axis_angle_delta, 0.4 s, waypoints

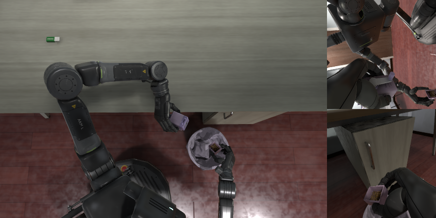R 574 5 573, -7 66 -75, 100 9 -1, 40, tips 16 20 124, 21 74 126, 5 75 125, -13 69 122, -27 70 109. L 442 213 862, 39 -68 -62, 87 50 0, 40, tips 15 -18 124, 21 -73 125, 4 -74 125, -13 -73 121, -28 -85 109. Camera 327 126 1782, 11 16 -98, 84 -54 0

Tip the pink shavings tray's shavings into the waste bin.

right position: 0.1 0.0 -0.3; rotation: 0.15 -0.99 0.05 0.7; gripper: 2.6; thumb: 0.3 3.1 -0.9; index: 0.0 -2.0 -0.4; middle: 0.0 -1.2 -0.3; ring: 0.0 0.0 0.0; little: 0.0 0.0 0.0
left position: 0.1 0.0 -0.1; rotation: -0.68 -0.11 -0.73 0.1; gripper: 2.5; thumb: 0.2 -3.3 -1.0; index: -0.1 1.8 -0.5; middle: 0.0 0.9 -0.2; ring: 0.0 0.6 -0.1
